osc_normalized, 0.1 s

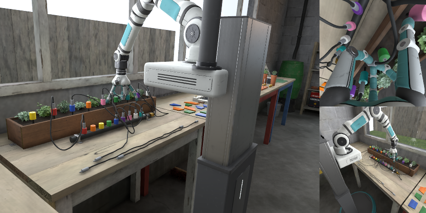R 630 -115 127, 0 0 -100, 94 -35 0, 10, tips 0 -13 132, 97 -31 142, 6 11 131, -6 12 133, -89 -29 145. Base. Camera -383 826 455, 59 -77 -25, -78 -62 5

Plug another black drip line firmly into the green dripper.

[0.002, 0.005, 0.001, 0.000, 0.000, 0.000, 1.00, 0.000, 0.000, 0.000, 0.000, 0.000, 0.000, 0.000, 0.000, 0.000, 0.000, 0.000, 0.000, 0.000, 0.000, 0.000, 0.000, 0.000, 0.000]
